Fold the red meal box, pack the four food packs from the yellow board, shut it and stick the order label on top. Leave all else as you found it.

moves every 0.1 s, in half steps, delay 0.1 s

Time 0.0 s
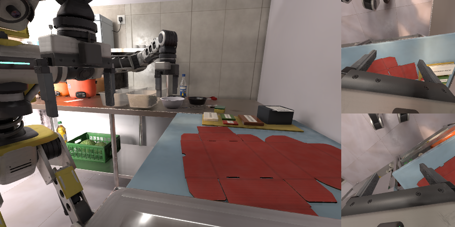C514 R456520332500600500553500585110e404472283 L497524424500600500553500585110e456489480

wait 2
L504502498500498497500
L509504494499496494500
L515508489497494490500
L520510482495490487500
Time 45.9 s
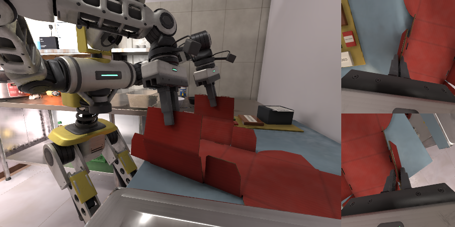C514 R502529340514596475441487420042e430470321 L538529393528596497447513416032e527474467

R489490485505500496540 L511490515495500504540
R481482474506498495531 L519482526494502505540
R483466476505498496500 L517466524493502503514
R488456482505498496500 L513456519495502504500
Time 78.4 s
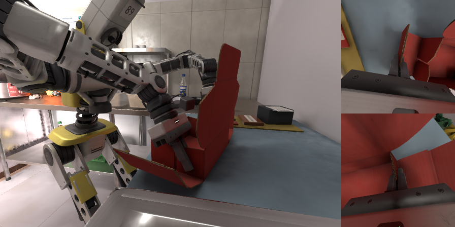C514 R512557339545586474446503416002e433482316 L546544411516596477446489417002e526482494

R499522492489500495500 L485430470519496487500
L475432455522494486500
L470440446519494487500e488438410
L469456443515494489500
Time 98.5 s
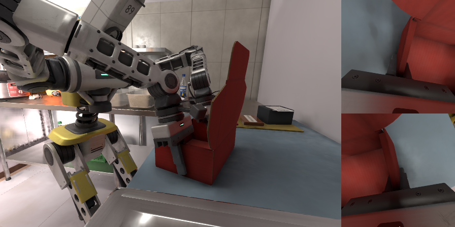C514 R510560339525596484447500415009e437479320 L541560387526595484447500415009e530481463

hold
R503500500
hold
B501500500
B509500500
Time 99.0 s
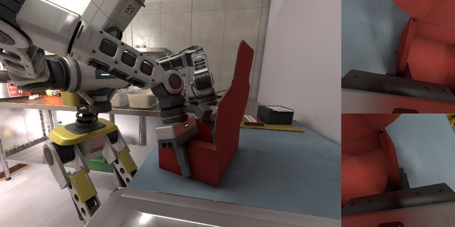C514 R511560338525595484447500415009e437479320 L542560386526595484447500415009e530481462

B521500500
B528500500
B523500500
hold
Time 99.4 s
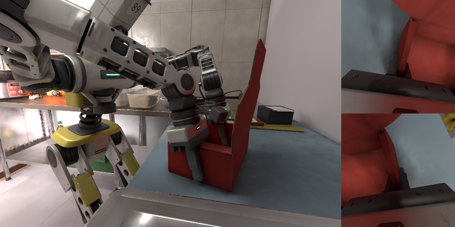C514 R520560332525596484447500415009e445479314 L551560381526595484447500415009e538481457

hold
hold
hold
hold
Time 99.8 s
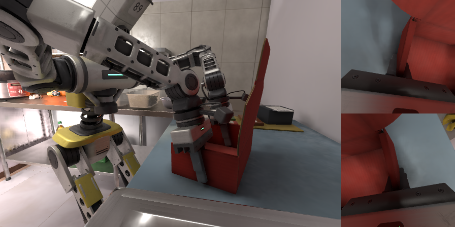C514 R520560332525595484447500415009e445479314 L550560381526595484447500415009e538481457

R500490500498500499511 L497490500500500500511
R497476500500500497513 L496476502500500500513
R498446499500500497500 L496446502
R498420496498496499500 L499422504500500500504
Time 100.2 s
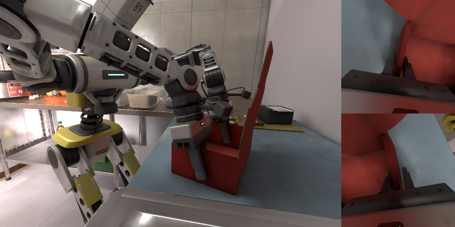C514 R519554333526595484447500415022e443476314 L550554381526595484447500415022e537479459

R491400491499482502500 L502404514502500504500
R483396486500462503500 L508404530506502509512
R474414474501434506500 L527430559512514514500
R470434466501412506505e445530460 L544466583516528519514
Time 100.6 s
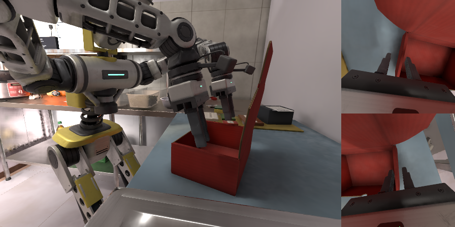C514 R516533329528596492474499403022e433471311 L552535389520597487443501418038e535473467

R482442460501404506500e466558461 L561488590517542517500
R497442453499404504510e503566475 L572496586517552514515
R515444454499412504500e538548498 L571502576515552513500
R536446457500422503500e561516521 L563504567513546509500
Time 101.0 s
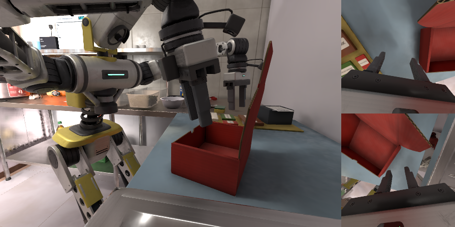C514 R515519320524596511542500409034e432483306 L567533407505600495418501443067e536478477

R544448463499430502505 L557504561510544507514
R538458471498444499500 L554506556507540505500
R532468476498458499500 L548510549504534501500
R526470477497464500500 L545510544503532500500
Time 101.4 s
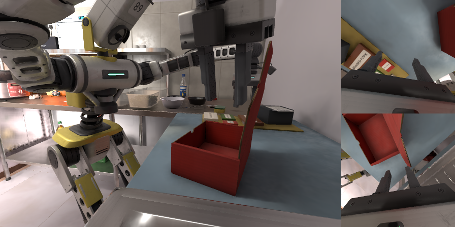C514 R523510313517596521577500436039e446481314 L579534419500600499405500469081e537482479

R520476482497470500500 L552512552502536501514
R511488491 L567516565500548500500
R505498496500496500500 L575522573501554498510
R501500498 L569520569501550498500
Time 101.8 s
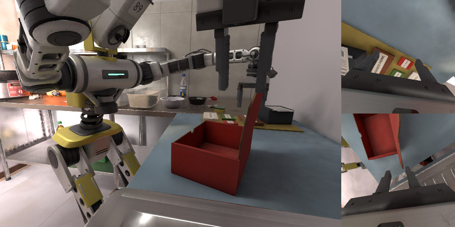C514 R525506310514597522585500447039e455479322 L592538433500600500400500503105e538486480

L552514552500538500500
L527506524
L507502505501506498500
hold
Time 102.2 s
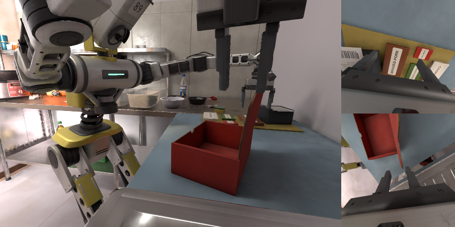C514 R525507310514597522585500447039e455479322 L599540440500600500402500520105e539488479

hold
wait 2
R499498502
R498498503
hold
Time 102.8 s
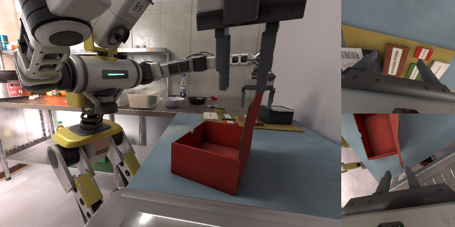C514 R525506310514597522585500447039e454478322 L599540440500600500402500520105e539488479

hold
L502532511500498500497e499506509
L503566520
L503582517
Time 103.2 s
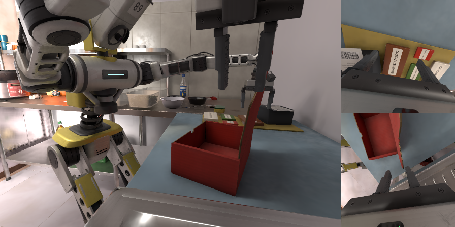C514 R525506311514597522585500447039e454479322 L599542441500600500402500520102e539489479

L503578510
L500556503
L500534500
L500516500
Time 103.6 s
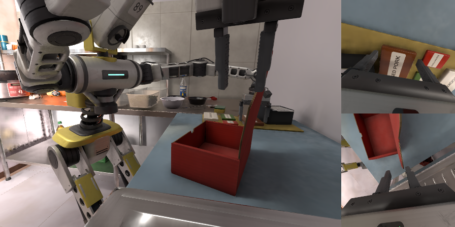C514 R525506311514597522585500447039e454479322 L600559443500600500402500519102e539496481

hold
hold
L500498500500500500478
hold
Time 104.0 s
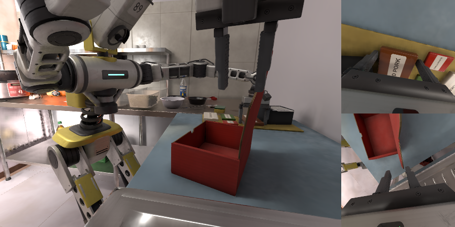C514 R525506311514597522585500447039e454479322 L600560443500600500402500519102e539496481

hold
hold
hold
L500492500
L500482500
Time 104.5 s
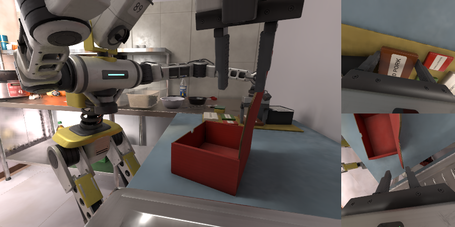C514 R525506311514597522585500447039e454479322 L600560443500600500402500519089e539496481

L500470500
L500466500
L500474500
hold
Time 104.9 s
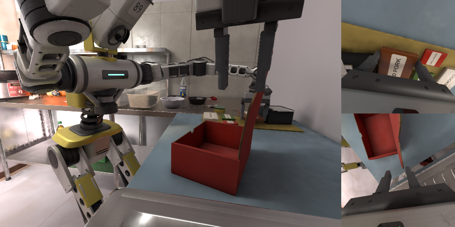C514 R525506311514597522585500447039e454479322 L600554443500600500402500519089e539494481

hold
hold
L490460476
L477426449500502500500
L453432432501510498500
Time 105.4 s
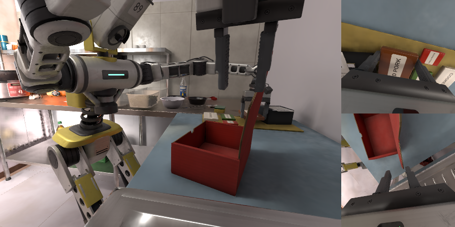C514 R525506311514597522585500447039e454479322 L599548440500600500402500519089e539490480

L431460428502516501500e492470501
L420478430502516501500e493474503
L415484430500518500500e496480499
L415486430500518500500e497484490
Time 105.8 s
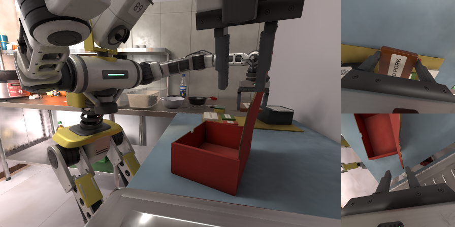C514 R525506311514597522585500447039e454478322 L583540424500600501405500530089e537484480

L414486428499518502500e498484482
L414484428499518502500e500482473
L415484430500518500500
L416486428500518500500
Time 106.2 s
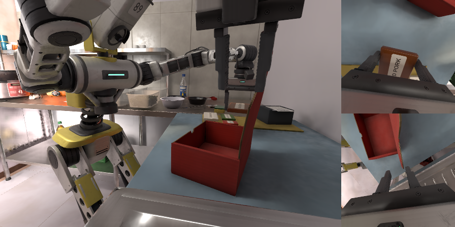C514 R525506311514597522585500447039e454479322 L564537409500600500410500543089e537481474

L417486426502518501500
L425492419502512501500
L435496412500506500500e494486422
L443498405e488486413
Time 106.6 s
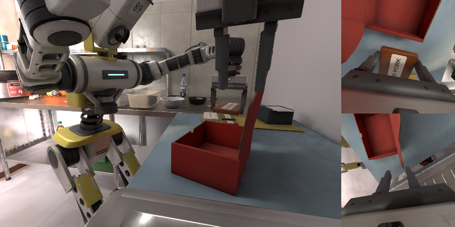C514 R525506311514597522585500447039e454479322 L547535391500600501415500552089e537478460

L447500403e483492407
L447502403e477498405
L449504402e470502405
L451508404
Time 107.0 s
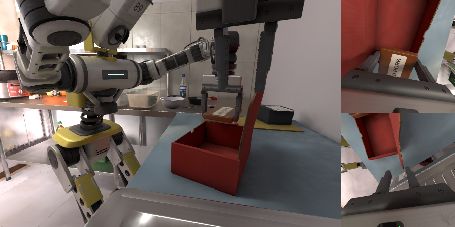C514 R525506311514597522585500447039e454479322 L537535373500600501415499553089e534477444

L454520406
L467546422
L482572443
L495594469
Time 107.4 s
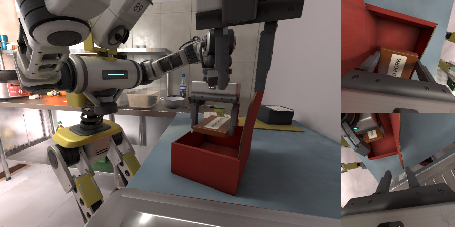C514 R525506310514597522585500447039e454479322 L527541353499600501415499553089e526481424

L500600490
L502572501
L502536501498502499510
L502512501
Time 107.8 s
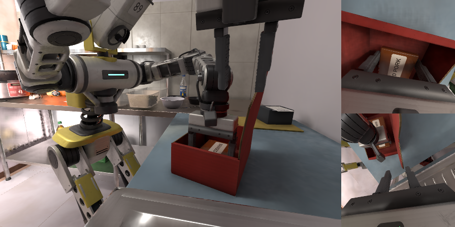C514 R525506311514597522585500447039e454479322 L526561348500600500415500553089e525492419

hold
hold
hold
hold
L502450501
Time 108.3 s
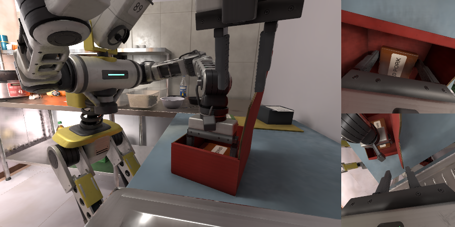C514 R525506311514597522585500447039e454479322 L526561349500600500415500553099e525493420

L502402504
L507390517
L518408537
L534442569e528458564
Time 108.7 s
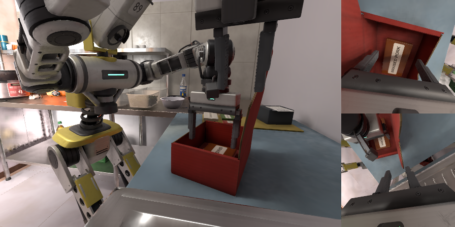C514 R525506311514597522585500447039e454479322 L528540353500600499415501553099e526482425

L544474593e538470588
L549490604
L550492605502500501500
L550492605
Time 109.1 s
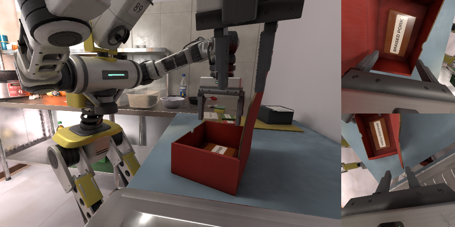C514 R525506311514597522585500447039e454479322 L538536374500600499415500553099e534477447

L548492605502498501497
L541494608502494501500
L531498611503488500497e502502604
L520502613501482498500e493504606
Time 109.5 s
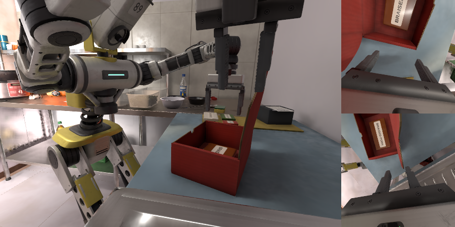C514 R525506311514597522585500447039e454479322 L547535398500600500413500549094e537478470

L512506614500478500497e486512608
L511506616502476501500e479520608
L511506616502476501497e473528603
L509506615502476501500e465532600
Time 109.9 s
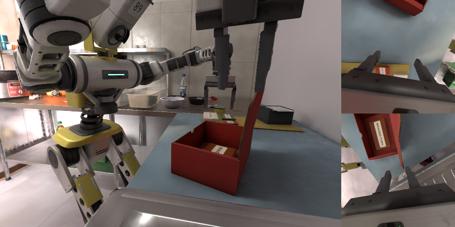C514 R525506311514597522585500447039e454479322 L550536423500600499406500533088e532482494

L509508615502478501500
L509510615500484500500
L509514612
L508514599502498501500
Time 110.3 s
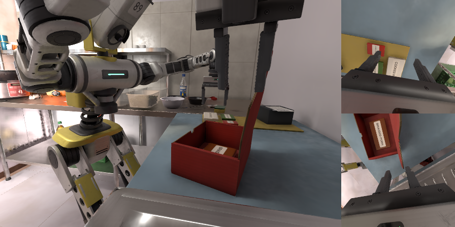C514 R525506311514597522585500447039e454478322 L552538449500600499402500522088e522493514

L507514579
L505508545
L501502516
hold
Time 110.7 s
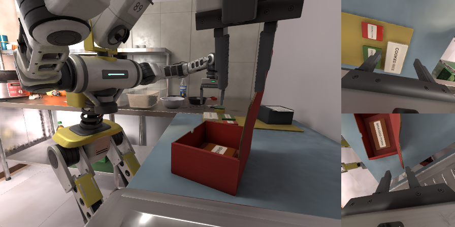C514 R525506311514597522585500447039e454478322 L552540460500600499402500522088e516499521

hold
L506532502501498498503
L509566504501496498500
L507580505
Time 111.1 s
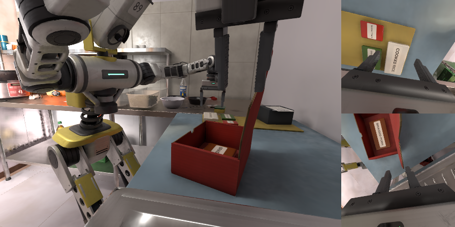C514 R525506311514597522585500447039e454478322 L554547460500600500402500521091e516500521

L503576502
L502556501
L500534500
L499516502
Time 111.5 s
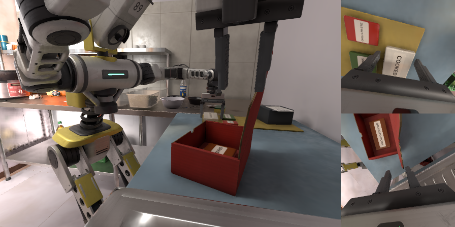C514 R525506311514597522585500447039e454478322 L554560460500600500402500520091e516501521

hold
L500500500
L501500498500500500474
hold
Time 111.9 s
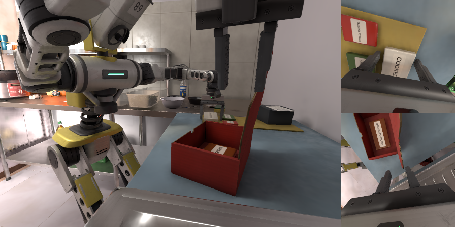C514 R525506311514597522585500447039e454478322 L554560460500600500402500520074e515502521

L500500500
hold
L500498500
L500492500
L500482500
L500470500
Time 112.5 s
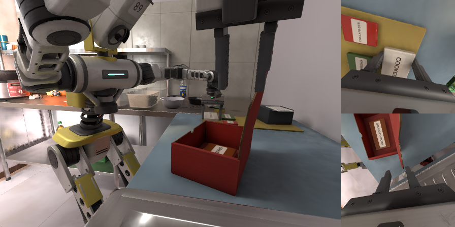C514 R525506311514597522585500447039e454478322 L554559460500600500402500520074e515502521

L500464500
L500476500
hold
hold
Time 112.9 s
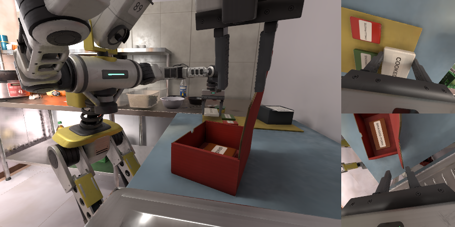C514 R525506311514597522585500447039e454478322 L554554460500600500402500520074e515501521

hold
L495460472
L492426443501502498500e535458461
L492434415501510498500
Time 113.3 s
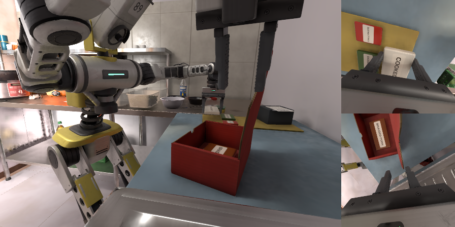C514 R525506311514597522585500447039e454479322 L553546454501600500402501521074e519497518

L493460399500516500500
L494478392502518501500
L494482388500518500500
L494484388498520499500e539456405
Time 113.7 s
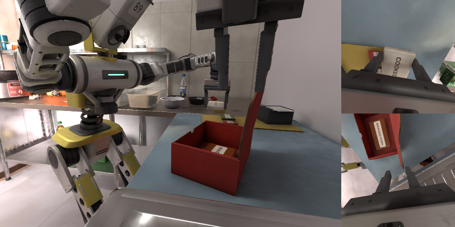C514 R525506311514597522585500447039e454479322 L552539431500600501406500533074e530486499

L496484389498520499500
L496482389500520500500
L493484389500520500500
L486488389498516499500
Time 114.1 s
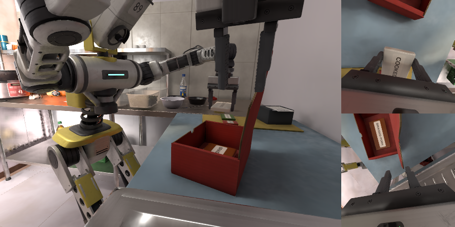C514 R525506311514597522585500447039e454479322 L550536406500600501412500547074e536479477

L477490390498512499500e502484401
L467494395498508499500e495486400
L454498399e490492404
L449502402e484496405
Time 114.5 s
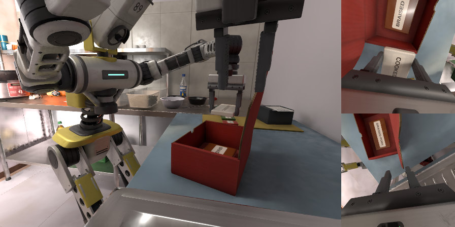C514 R525506311514597522585500447039e454479322 L543535383500600500415500553074e536477454

L448502401500500500500e477500405
L448504401e469504402
L449508402
L461530410
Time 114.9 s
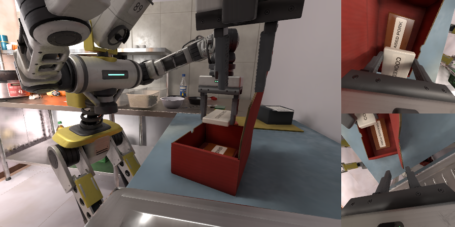C514 R525506311514597522585500447039e454479322 L531536361500600501415500553074e529478433

L473554424
L488582452
L496596478
L500572493
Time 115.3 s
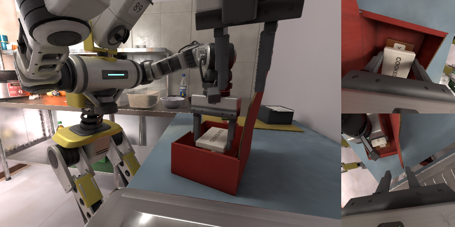C514 R525506311514597522585500447039e454479322 L527553349500600501415500553074e525488421

L501536498498500499510
L502512501
hold
hold
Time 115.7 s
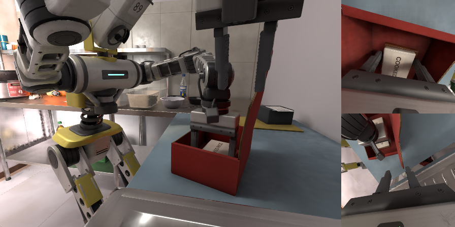C514 R525506311514597522585500447039e454479322 L527557349500600500415500553084e525490420

hold
hold
L500450500
L504404505
L515404530
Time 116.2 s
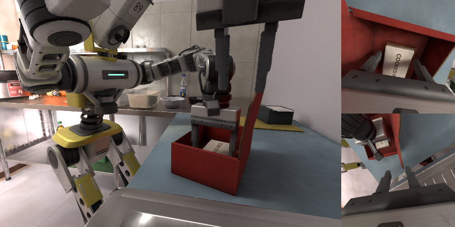C514 R525506311514597522585500447039e454479322 L528547350501600500415501553084e525485422

L529430563
L542460586e534462583
L545480599
L549490604
